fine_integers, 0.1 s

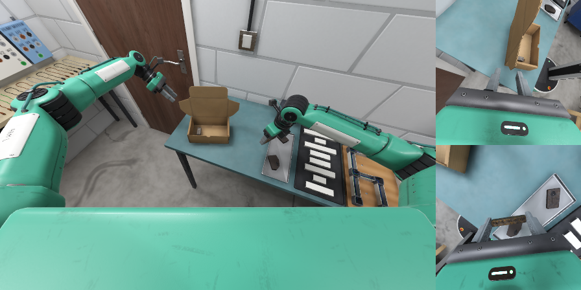R 529 -239 128, 14 9 -99, 52 -85 0, 75. L 747 228 186, -14 -64 -76, -99 4 15, 35. Base. Head 0 56. Camera 128 -1 671, 56 0 -83, 0 -100 0
52852,-23907,12763,-29700,-8365,-2502,7465,74712,22771,18591,17824,-17489,4913,3536,0,0,0,-14,9776

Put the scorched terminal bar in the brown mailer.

57417,-19859,12807,-30585,-5257,-2681,7075,74656,22806,18632,17809,-17482,4932,3536,-16,5,0,-25,9785
